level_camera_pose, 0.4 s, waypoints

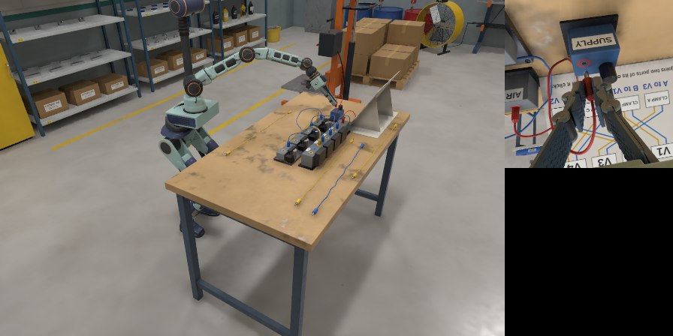R 471 828 2056, 61 74 -29, 41 2 91, 13. Base. Camera 944, -1 53 85, 100 2 0
R618707764561574471541502591013 B500500500

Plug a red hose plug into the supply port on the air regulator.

R618707764561574471541502591000
